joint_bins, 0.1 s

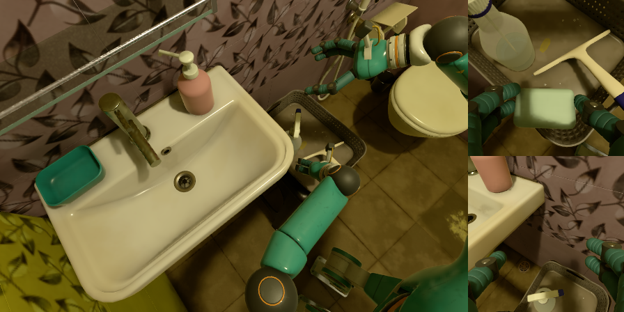R joints 17 71 50 129 -102 73 -76, 503 -399 894, 78 21 -58, 26 -97 0, 93, tips 0 -56 146, 12 55 147, -12 54 147. L joints 112 -4 -87 73 -126 62 -49, 378 -315 595, 22 -39 -90, -93 -37 -7, 64, tips 0 41 145, 12 -37 147, -12 -43 147. Torso joints 266. Camera 449 24 1360, 21 -29 -93, -85 -52 -3

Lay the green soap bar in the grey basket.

128 128 129 128 129 129 128 189 128 128 128 128 128 128 128 128 128 130 128 127 128 129 127 129 99 128 128 128 128 128 128 128 128 128 126
